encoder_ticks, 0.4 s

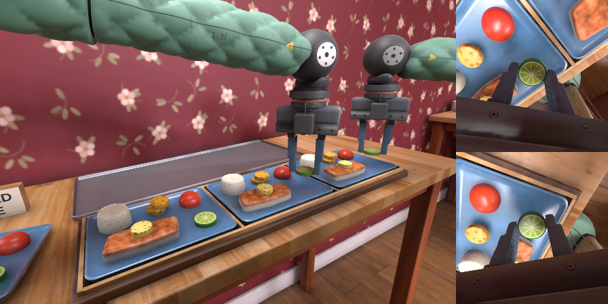R joints 131 85 -120 133 -80 96 -74, 511 -447 928, 0 0 -100, -85 -52 0, 37. L joints 111 7 -97 112 -72 78 -134, 516 -222 930, 0 0 -100, -83 -55 0, 37. Torso joints 494. Camera 194 133 1115, 83 -46 -31, -50 -87 -5
3541,3018,688,3557,1135,3145,1203,37,3310,2128,943,3326,1223,2939,519,37,494

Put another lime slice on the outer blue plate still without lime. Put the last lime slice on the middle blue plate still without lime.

3508,3026,675,3565,1101,3117,1201,52,3290,2121,919,3334,1193,2916,531,52,495
